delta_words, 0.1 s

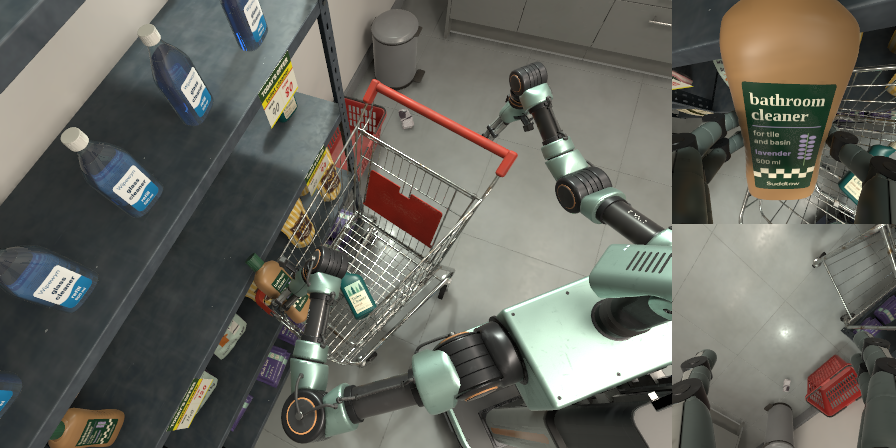R 380 1126 789, 0 100 0, -94 0 -34, 126, tips 0 -75 146, 12 74 147, -12 74 147. L -282 1082 301, -61 79 -4, 39 35 85, 70, tips 0 44 145, 12 -44 147, -12 -42 147. Camera 1987, -12 90 41, 99 13 0

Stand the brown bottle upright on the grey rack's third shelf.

R right 0 tipaway 0 L left 32 up 39 away 2 tipaway 3 ccw 6 tipleft 7 close 15t500475495i500521497m500521497
